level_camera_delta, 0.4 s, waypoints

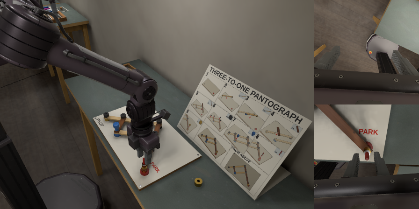R -50 616 535, 0 100 0, 64 0 -76, 30. L -564 350 1271, 0 100 0, 79 0 -61, 110. Base. Camera 704, -1 60 80, 100 1 0

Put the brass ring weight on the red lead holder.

R547469489500500500512 L499500500 B500500500
